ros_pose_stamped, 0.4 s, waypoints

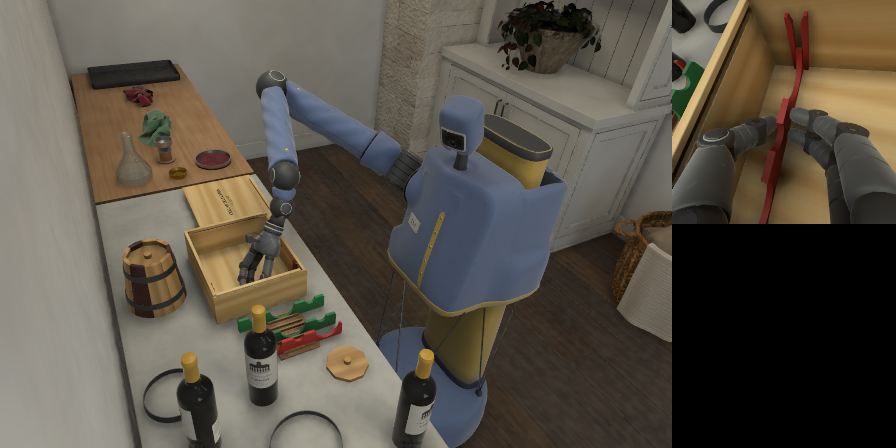R 710 -102 45, 54 33 -78, 20 -94 -26, 15, tips 0 -21 177, 15 17 176, -15 16 176. Base. Camera 1026 990 1101, -39 -71 -59, -89 45 5
pose: {position: {x: 0.7104, y: -0.1016, z: 0.0454}, orientation: {x: -0.940, y: -0.059, z: -0.297, w: 0.156}}
gripper: {position: 0.0146}
thumb: {thumb_x: 0.0000, thumb_y: -0.0206, thumb_z: 0.1770}
index: {index_x: 0.0152, index_y: 0.0169, index_z: 0.1765}
middle: {middle_x: -0.0152, middle_y: 0.0161, middle_z: 0.1764}
base: {forward: 0.0000, left: 0.0000, turn_left: 0.000}

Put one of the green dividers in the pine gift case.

pose: {position: {x: 0.7021, y: -0.0881, z: 0.1637}, orientation: {x: -0.944, y: -0.050, z: -0.294, w: 0.138}}
gripper: {position: 0.0171}
thumb: {thumb_x: 0.0000, thumb_y: -0.0210, thumb_z: 0.1770}
index: {index_x: 0.0152, index_y: 0.0201, index_z: 0.1779}
middle: {middle_x: -0.0152, middle_y: 0.0201, middle_z: 0.1780}
base: {forward: 0.0000, left: 0.0001, turn_left: 0.000}
